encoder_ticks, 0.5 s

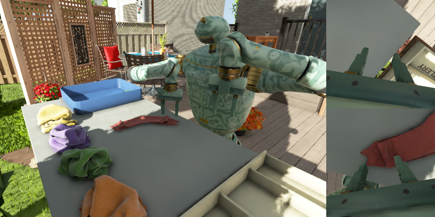R joints 102 15 -77 115 -138 130 19, 423 -14 853, -1 -1 -100, 55 -83 0, 57. L joints 135 65 -90 120 160 -131 127, 444 288 972, 0 0 -100, -35 94 0, 50. Torso joints 151. Base. Camera 975 620 1232, -58 -72 -39, -78 62 1
3203,2217,1176,3357,480,3529,2260,57,3584,2782,1022,3419,3871,555,3495,50,151,0,0,2048

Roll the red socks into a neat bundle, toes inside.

3156,2238,1151,3364,436,3494,2237,57,3582,2782,1022,3419,3869,557,3494,50,152,0,0,2048
